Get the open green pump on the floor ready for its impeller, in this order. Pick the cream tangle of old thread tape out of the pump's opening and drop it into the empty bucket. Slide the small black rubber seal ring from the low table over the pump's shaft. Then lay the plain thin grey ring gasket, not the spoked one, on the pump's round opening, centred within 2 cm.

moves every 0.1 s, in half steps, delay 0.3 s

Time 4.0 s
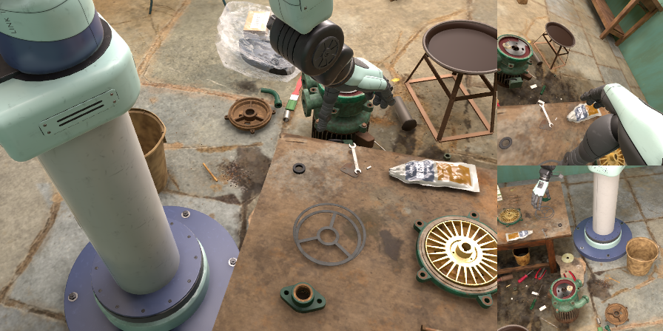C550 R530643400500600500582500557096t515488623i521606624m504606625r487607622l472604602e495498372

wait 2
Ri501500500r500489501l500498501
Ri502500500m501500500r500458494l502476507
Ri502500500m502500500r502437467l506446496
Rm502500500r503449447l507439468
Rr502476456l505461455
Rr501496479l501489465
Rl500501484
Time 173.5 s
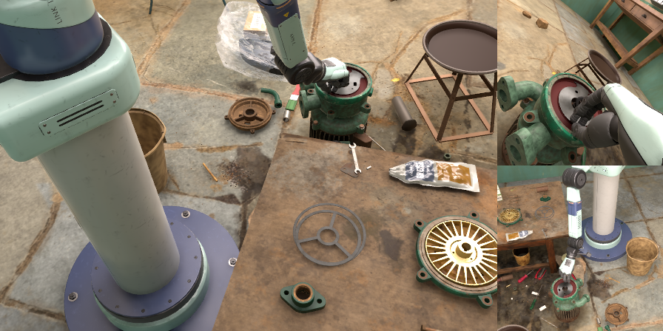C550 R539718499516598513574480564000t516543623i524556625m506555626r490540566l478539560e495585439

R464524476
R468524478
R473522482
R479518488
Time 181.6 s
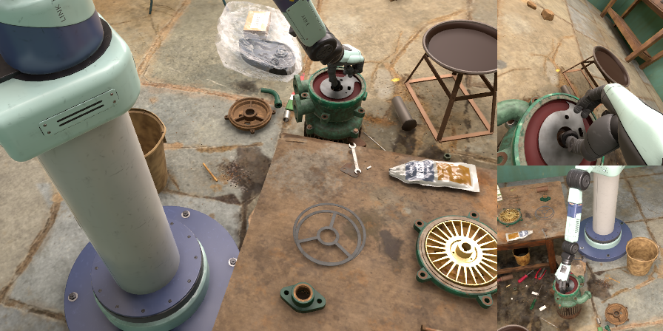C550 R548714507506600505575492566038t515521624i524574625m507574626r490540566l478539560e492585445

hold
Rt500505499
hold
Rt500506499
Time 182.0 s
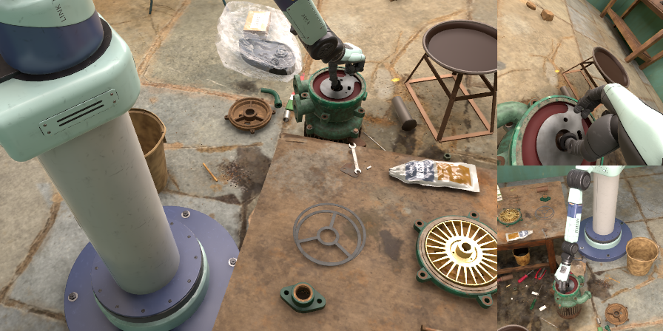C550 R548714508506600505575492566041t515518625i524574625m507574626r490540566l478539560e492585445

hold
Rt501507499
R502498503
Rt500507498
R505498504t500508498
R505498504
R505496504t501509499
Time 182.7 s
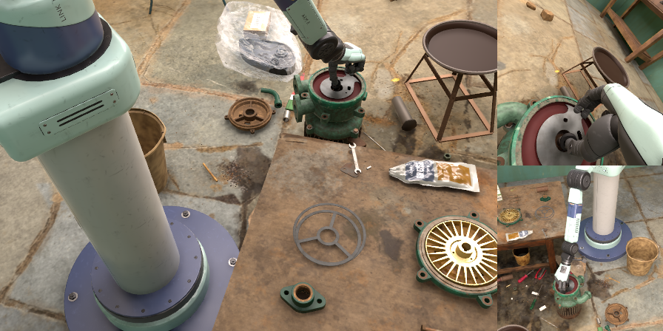C550 R548714508506600505575492566041t515518625i524574625m507574626r490540566l478539560e492585445

R505496504t501510499
R505496504t501511499
Rt501512499
Rt502513498
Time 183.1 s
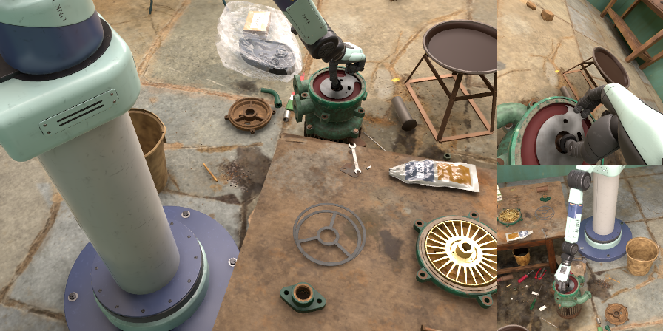C550 R549714508506600505575492566043t514516624i524574625m507574626r490540566l478539560e491585446

Rt502514498
hold
Rt502515498
R502496499501502497500t502516498
R497496495504502495500
R493494493505500494500t502516497
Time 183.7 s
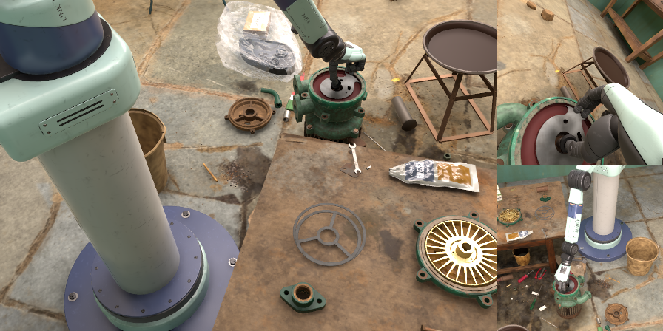C550 R549714508506600505575492566043t514516624i524574625m507574626r490540566l478539560e491585446

R493492493509500492500t503515497
R494490495509500489500
R495490496511500488500t502509498e518500470
R496492498513500486500t501506499
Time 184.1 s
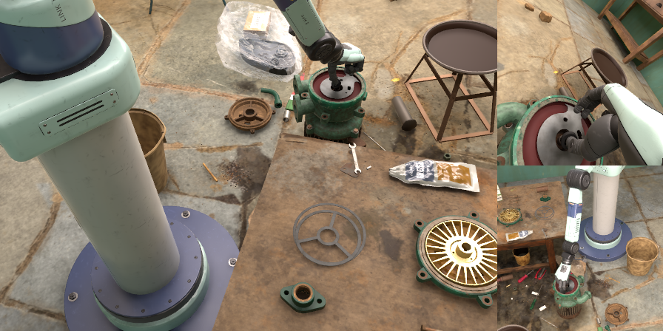C550 R548713507508599507575489565037t515522624i524574625m507574626r490540566l478539560e492584445

R495494496513500486500t500502500
R495494496513500486500t500499501
R495494496513500486500t499495501
R495494496513500486500t499491501
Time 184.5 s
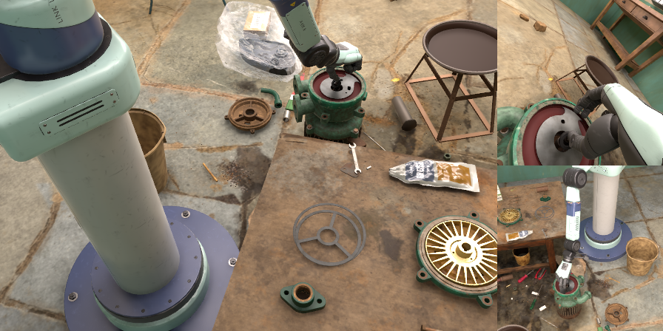C550 R547712507516598513574479564030t517529623i524574625m507574626r490540566l478539560e495584441

R496494498513500486500t499492501
R499494498511500485500t499494501
R496496498511500485500
R496496498513500486500
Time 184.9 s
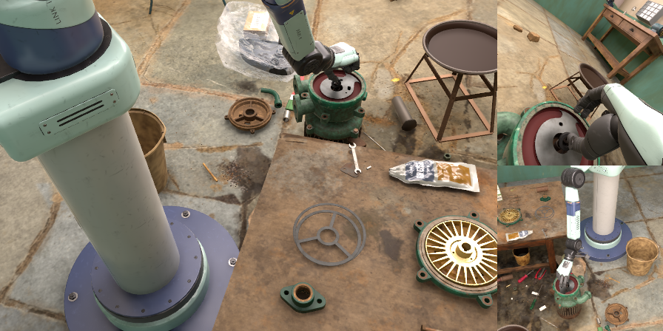C550 R547710506524595521571468562035t516524624i524574625m507574626r490540566l478539560e496585438

R496496498513500486500
R499496498513500486500
R498498497513500486500
R499498498509500489500
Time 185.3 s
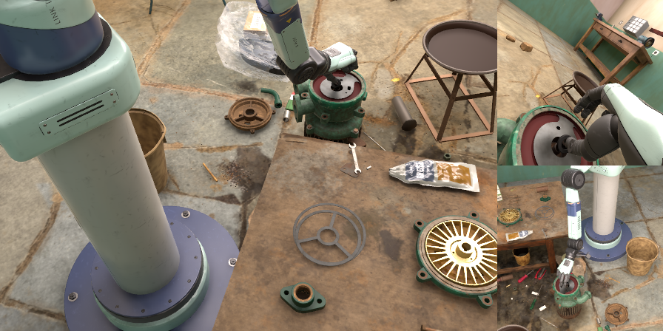C550 R547709507532591528568458559040t515519625i524574625m507574626r490540566l478539560e496588436

R503500501
R505502504
R506504505
R507504507495500506500
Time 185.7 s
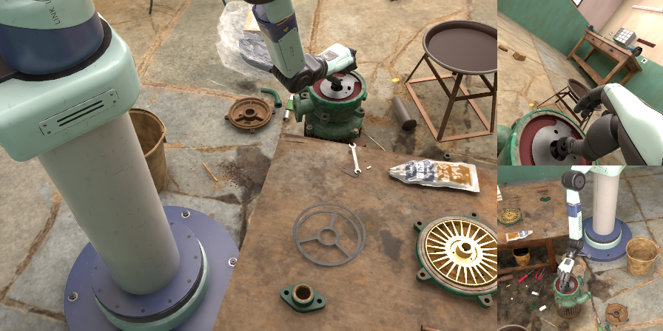C550 R547708506539586533565449556040t515519625i524574625m507574626r490540566l478539560e494592435

R507502507489500512500
R508502509485500517500
R508502509485500520500
R508504509485500520500
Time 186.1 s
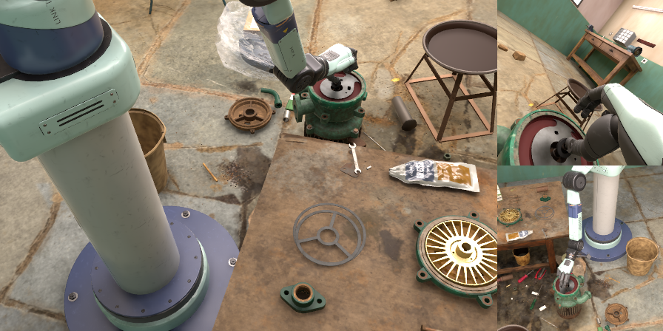C550 R548709507538587532565450557040t515519625i524574625m507574626r490540566l478539560e493593435

R508504509484500519500
R509506506484500519500
R509506506484500519500
R509506506484500519500t501503500
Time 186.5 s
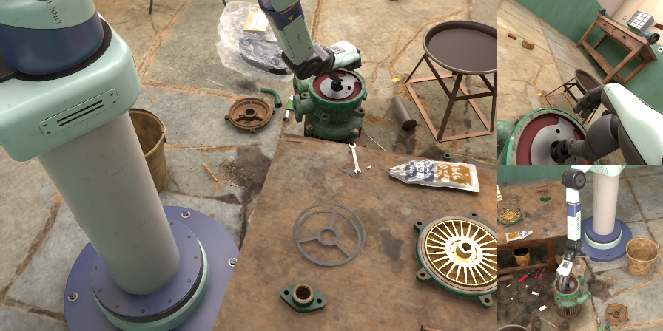C550 R549710508527593524571464561041t514518625i524574625m507574626r490540566l478539560e495588437

R509508506484500519500t501503499
R507508507484500519500
R509508506484500519500t501504499
R509508506484500519500
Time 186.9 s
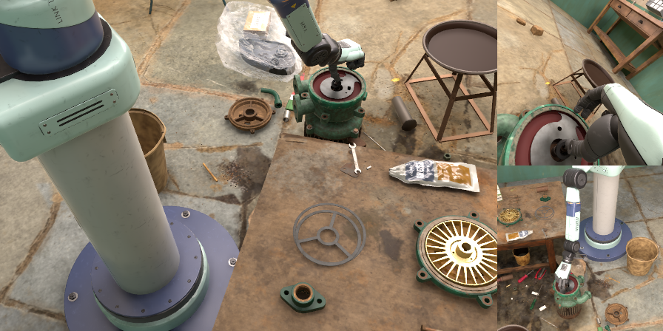C550 R550711509516598514574479564042t515517625i524574625m507574626r490540566l478539560e495585440

R509508506484500519500t501505500
R509508506485500517500
R507508507484500516500t500506500
R505506507490500510500t500507500
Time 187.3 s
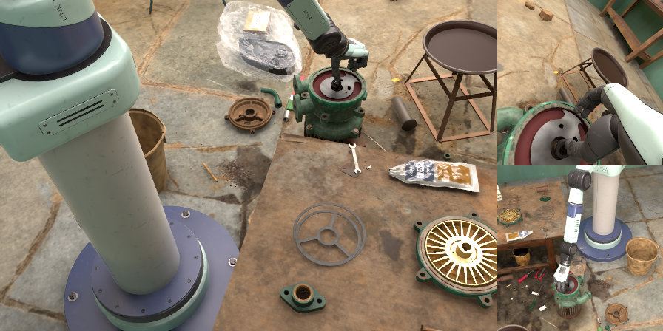C550 R551712509504600503575495565042t516517624i524574625m507574626r490540566l478539560e491584446

hold
R501504502498500501500t499507500
hold
hold
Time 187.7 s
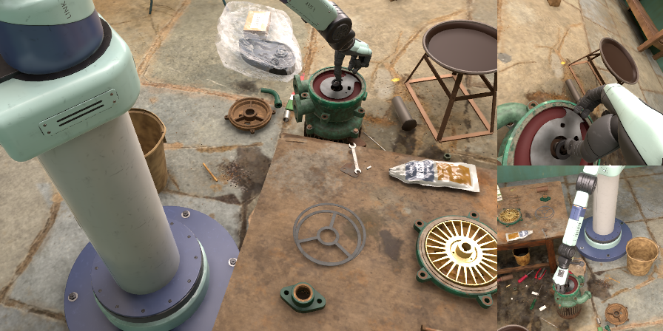C550 R551713510495600495575507565040t516519624i524574625m507574626r490540566l478539560e484589452

Rt500504499
hold
R499502498
R499496498
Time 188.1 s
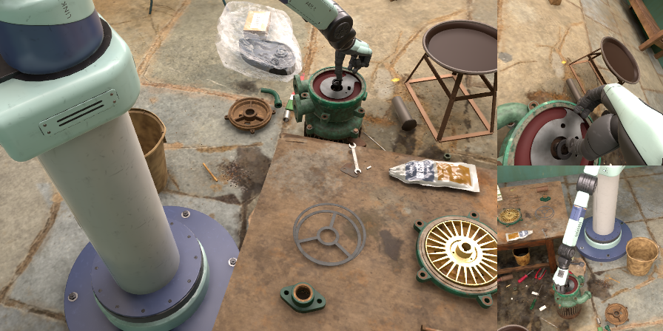C550 R551713510494600495575508565039t515520625i524574625m507574626r490540566l478539560e483590452

R499494496502500496500t500506500i500495500m500494500
R494492492504500495500t500504500
R489496484505500494500t500502500i500495500
R483496483509500492500t500505499i499497499m500497498l501500499
R478498479509500489500t500499500i500499500m500500499l501500500
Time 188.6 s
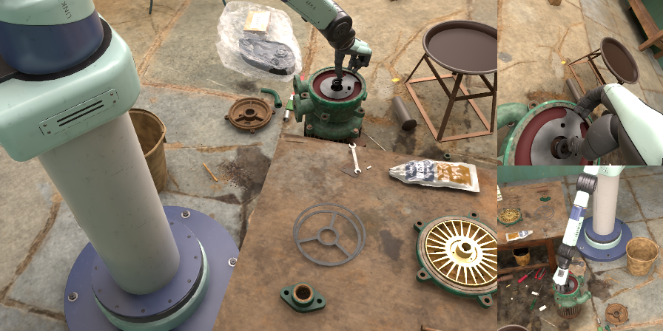C550 R551712510495600495575507565034t515524624i524573625m507573626r490540566l478539560e484588453

R475496481511500488500e550474449
R476494483511500488500m500501501e547484441
R476496483511500488500e542494437
R481496486509500489500
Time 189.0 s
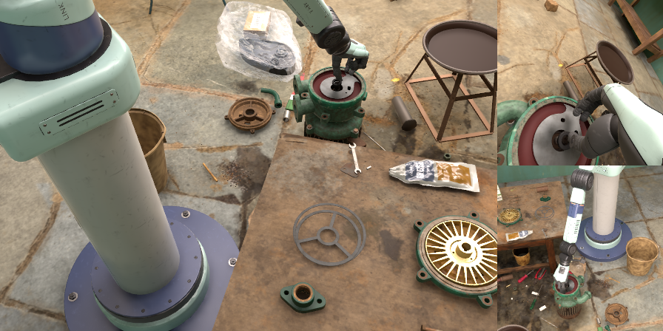C550 R549712507500600500576500565025t515528624i524568625m506568624r490540566l479540560e490582450

R486500490509498492500
R492504496507500493500
R495508496505500494500
R496508498504500495500
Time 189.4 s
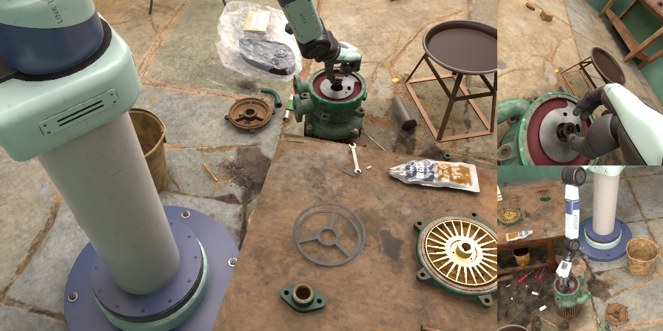C550 R545711504508600506575490565028t515525624i524569625m507569625r490540566l479539560e497580440

hold
R500502500
hold
hold
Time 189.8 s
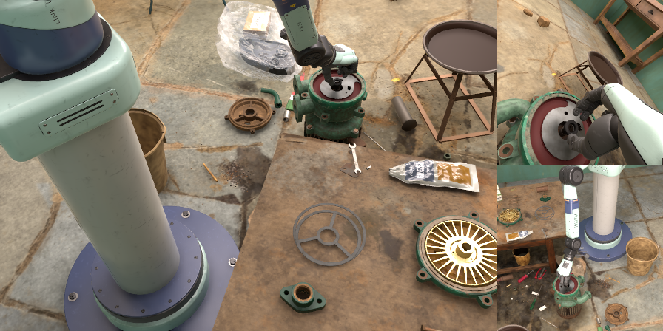C550 R544712504512599509575485565028t515525624i524569625m507569625r490540566l479539560e498582436

hold
R501506502
R501510502
R501514502499500503500
R500514500
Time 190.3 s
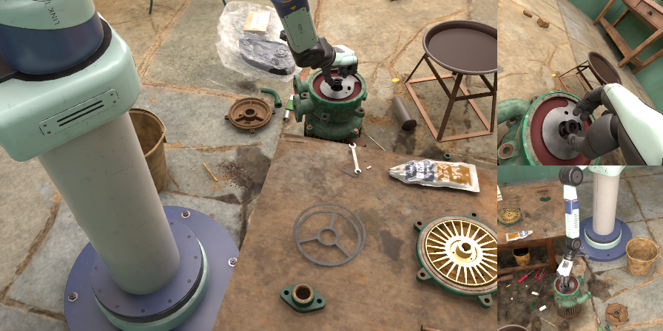C550 R544712504512599510574484565028t515525624i524569625m507569625r490540566l479539560e498582436

R500514500
R500510500
R500506500
hold
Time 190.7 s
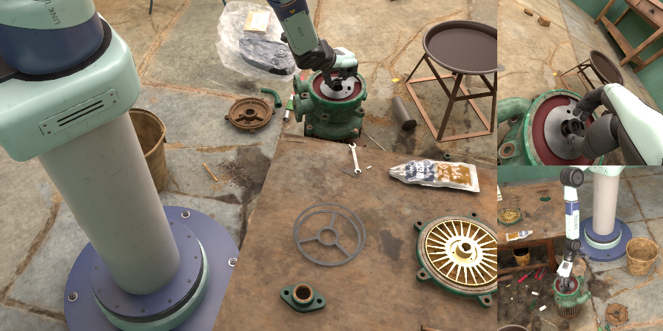C550 R544714504511599510575485565028t515525624i524569625m507569625r490540566l479539560e497585436

hold
Rt500504500i500495500m500495500
hold
Rt500504500i500495500m500495500
Rt500499500m500499500
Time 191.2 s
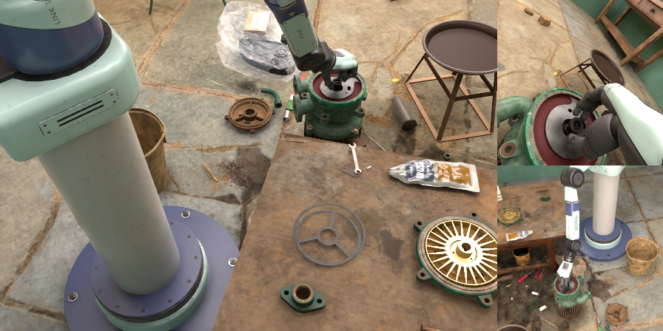C550 R544715504511599510575485565028t515525624i524569625m507569625r490540566l479539560e497586436

Rt500505499i499497499m500497499l500500499
Rt501510497i499495498m500495497r500500497l500500497
Rt501515496i498493498m499493497
Rr500500497
R500500500r500500497l501500498
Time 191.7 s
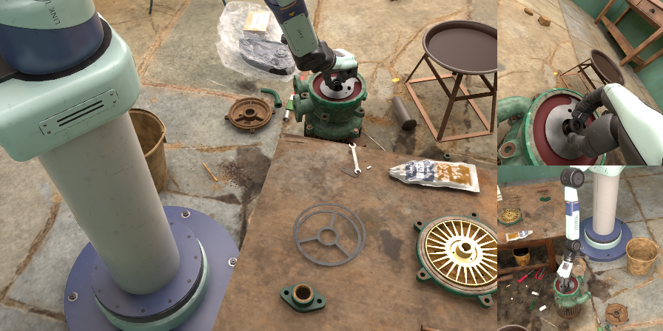C550 R544715504511599510575485565022t515527624i524564626m507565626r490540566l479539560e497586436

Ri499493498m500494498l501501498
Rr500500497l501501498
Rr500500497l500500498
hold
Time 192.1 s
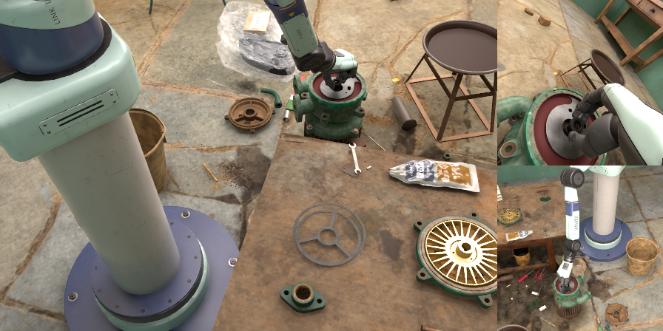C550 R544715504511599510575485565019t515529624i523564625m506563625r490540562l479540556e497586436

Rr500501497l500500498
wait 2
R500500500501500497500t502520494i499489497m500490497r499501499l500501499
R499502498504500495500t503526491i498487496m500488495
R499502498505500494500t503526490i498487495r500502499l500501499
R497502499505500494500t503528490i497485495m499487494
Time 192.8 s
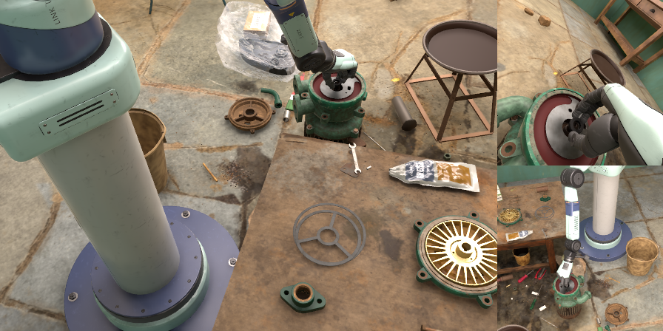C550 R544715504511599510575485565019t515529624i524563625m506563625r490541557l479540552e497586436

R497504499505500494500t503527490
R497504499505500494500
R500504500505500494500
hold
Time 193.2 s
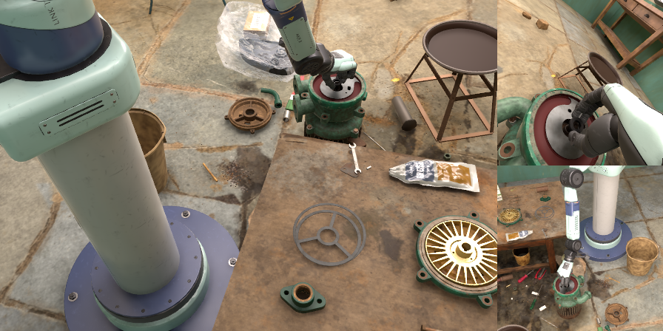C550 R544715504515598512574481565018t515530624i524563625m506563625r490543556l478542551e497587434

R504504502
R505504504
R506504505
R506502505
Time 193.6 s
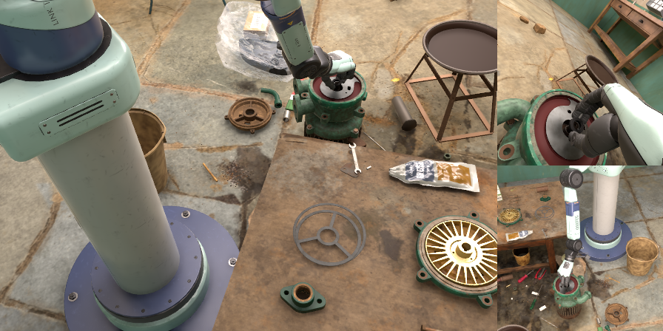C550 R544716504518597515573477564018t515529624i524563625m506562625r490543556l478542551e497589433

Ri498487495m500489496
R505502504
hold
hold
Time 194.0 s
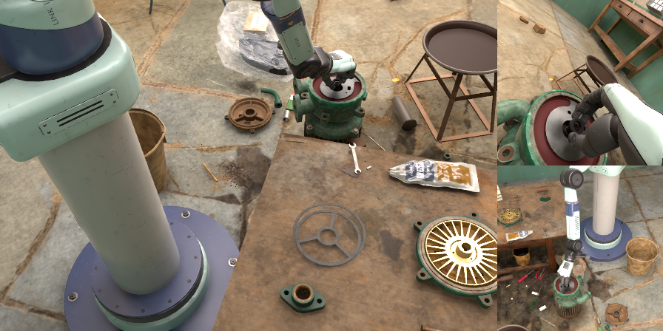C550 R544716504518597515573477564018t514528624i524561625m506561624r490543556l478542551e497589433

R505504504498500501500t504535486i498487495m500489495
R506506505496500505500t505536485i498486495m500488495
R509508506496500512500t505535486
R509508506494498516500
R506510505487500514500
R505510507481500508500i497486495m499487494
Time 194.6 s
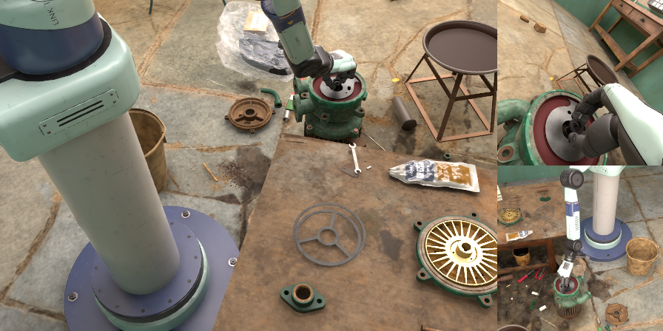C550 R544716504517598514574478564018t514528624i524561625m506560624r490543556l478542551e496589434

R506510508485500513500
R506510505492500520500
R507512503492500520500
R504512502486500515500
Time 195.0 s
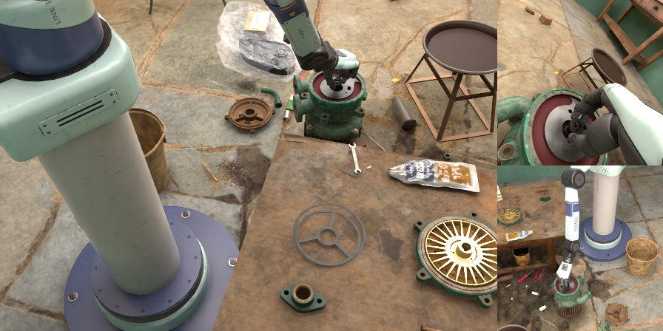C550 R545716505509599508575488565017t515526625i525560624m506559624r490543556l478542551e495586439

R503510505488500511500
R501508502492500510500
R498508497501500504500
R494508495503500501500
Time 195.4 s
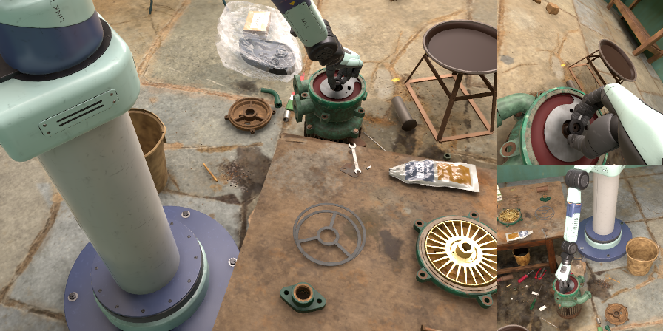C550 R545716505498600501575500566017t515525625i524558624m506557622r490543556l478542551e492585445

R494506495503500498500
R492504496
hold
hold
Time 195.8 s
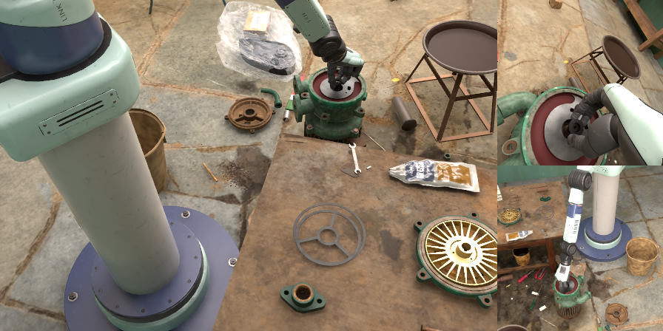C550 R545716505495600500575504566017t515525625i524558624m506557623r490543556l478542551e491585446

Rt504534486i496485493m499486493
hold
hold
hold
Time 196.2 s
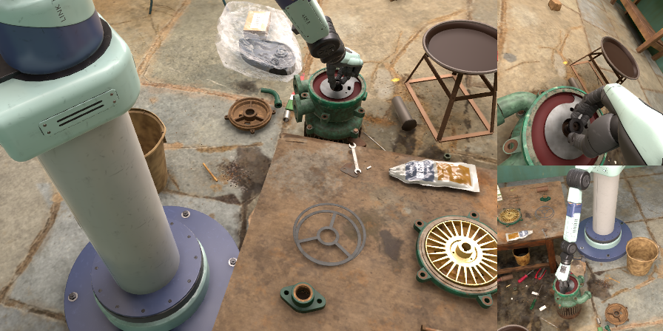C550 R545716505496600500575503566017t515527625i525560625m506559624r490543556l478542551e492584445

R499504498t503527490i498486495m501488494
R499502498t501511497i499495498m501496498
Rt500499500i500501500m500501500
R499502498t500497500i500503500m499503500
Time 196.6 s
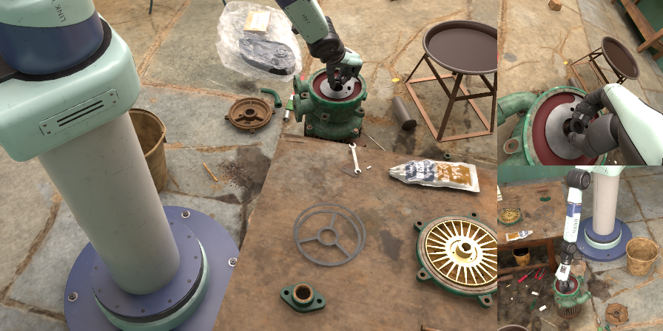C550 R545716505496600500575503566017t515527624i523561625m504559624r490543556l478542551e492584445

Rt500496500i500504500m499504500
R499500498t500486499i500516500m500517501r500500503l500499503
R500492500t500477499i501528500m501528501r500499504
R500482500t500470500i500536500m502535501r500498507l501497504
R501472502t500477499i500525500m502529500r500499504l501499505
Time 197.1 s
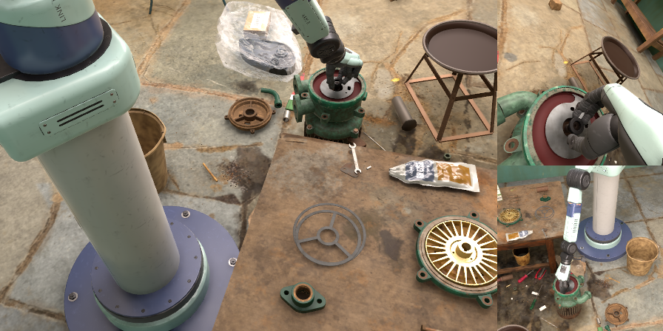C550 R545716504496600500575503566026t515523624i523565625m504563624r490543556l478542551e492584445

R499470498t500485498i499511499r499500503
R495470496499500498500i500504499r500500502
R490476490497500499500r500500502l500500502
R485484486496500498500
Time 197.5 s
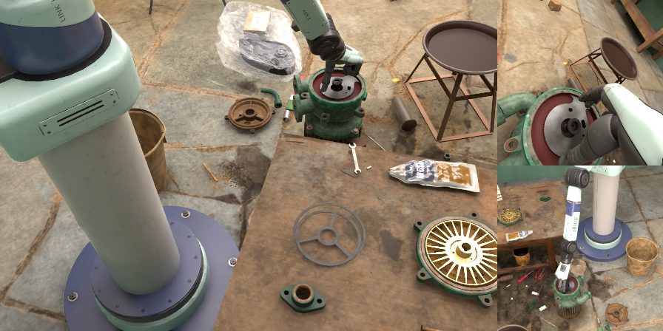C550 R545713504496600500575503566096t515491624i524603625m505602625r490541563l479539557e493581445

R483490483494500499500r500499501
R479494480r500499501
R482492481496500501500
R481494479496500501500
